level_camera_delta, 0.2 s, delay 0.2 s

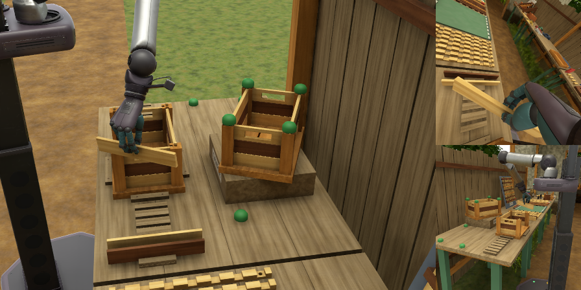R -227 741 1240, 8 100 4, -45 7 -89, 5, tips 14 37 124, 24 56 126, 6 58 125, -10 42 56, -22 42 51. Base. Camera 977, 0 51 86, 100 -1 0

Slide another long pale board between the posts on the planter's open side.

R457486591505542498495t502521492i497488496m500491496r500500500l500500500 B500500500
